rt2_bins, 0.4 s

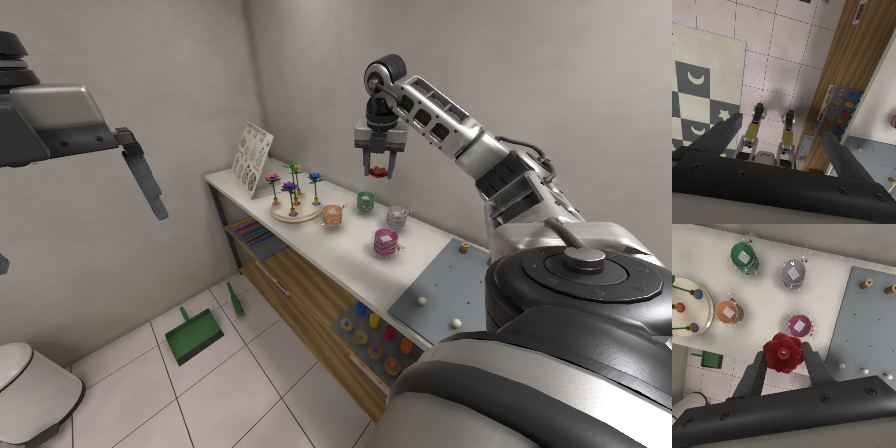R 408 -523 286, 10 -22 -97, -90 -43 0, 47. L 402 -14 371, 0 0 -100, 0 -100 0, 110. Base. Head -45 35. Camera 100 -62 502, 58 -58 -57, -71 -71 0

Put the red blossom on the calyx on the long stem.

0 128 128 128 128 128 128 168 128 128 128 128 128 128 0 193 128 128 128 128
